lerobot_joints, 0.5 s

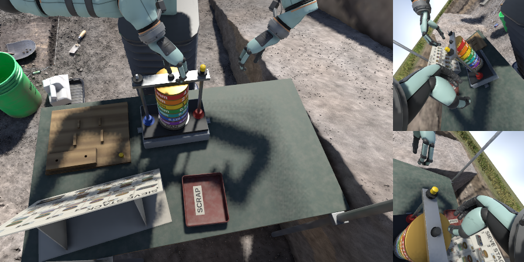R joints 96 38 -72 106 91 -74 67, 453 69 1066, 0 1 -100, 67 74 0, 24, tips 12 21 104, 18 58 105, 4 58 105. L joints 40 107 -42 126 136 -49 -27, 371 300 1022, 0 -1 -100, -47 88 -1, 36, tips 13 -15 104, 18 -63 105, 3 -64 105. Torso joints 270. Base. Camera 900 89 1587, -46 6 -89, 4 100 4
{"right_j1.pos": 95.6, "right_j2.pos": 37.6, "right_j3.pos": -71.6, "right_j4.pos": 105.5, "right_j5.pos": 91.1, "right_j6.pos": -73.6, "right_j7.pos": 66.5, "right_grip.pos": 29, "right_thumb_x.pos": 12.2, "right_thumb_y.pos": 21.3, "right_thumb_z.pos": 103.8, "right_index_x.pos": 17.9, "right_index_y.pos": 57.5, "right_index_z.pos": 105.2, "right_middle_x.pos": 3.7, "right_middle_y.pos": 57.8, "right_middle_z.pos": 104.8, "left_j1.pos": 40.0, "left_j2.pos": 106.6, "left_j3.pos": -42.0, "left_j4.pos": 125.7, "left_j5.pos": 136.1, "left_j6.pos": -49.3, "left_j7.pos": -26.8, "left_grip.pos": 45, "left_thumb_x.pos": 12.9, "left_thumb_y.pos": -14.6, "left_thumb_z.pos": 104.2, "left_index_x.pos": 17.7, "left_index_y.pos": -63.4, "left_index_z.pos": 105.2, "left_middle_x.pos": 3.3, "left_middle_y.pos": -63.9, "left_middle_z.pos": 105.3, "t1.pos": 270.5, "forward.pos": 0.0, "left.pos": 0.0, "turn_left.pos": 0.0}

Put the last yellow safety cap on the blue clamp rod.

{"right_j1.pos": 82.8, "right_j2.pos": 50.1, "right_j3.pos": -69.9, "right_j4.pos": 104.6, "right_j5.pos": 89.6, "right_j6.pos": -64.9, "right_j7.pos": 46.4, "right_grip.pos": 33, "right_thumb_x.pos": 13.1, "right_thumb_y.pos": 19.8, "right_thumb_z.pos": 103.8, "right_index_x.pos": 17.8, "right_index_y.pos": 58.6, "right_index_z.pos": 105.2, "right_middle_x.pos": 3.7, "right_middle_y.pos": 58.0, "right_middle_z.pos": 104.8, "left_j1.pos": 48.3, "left_j2.pos": 99.2, "left_j3.pos": -40.0, "left_j4.pos": 127.8, "left_j5.pos": 127.1, "left_j6.pos": -56.9, "left_j7.pos": -6.0, "left_grip.pos": 32, "left_thumb_x.pos": 13.0, "left_thumb_y.pos": -24.0, "left_thumb_z.pos": 103.2, "left_index_x.pos": 17.7, "left_index_y.pos": -57.4, "left_index_z.pos": 104.2, "left_middle_x.pos": 3.3, "left_middle_y.pos": -60.3, "left_middle_z.pos": 104.2, "t1.pos": 270.5, "forward.pos": -0.1, "left.pos": -0.1, "turn_left.pos": 0.0}
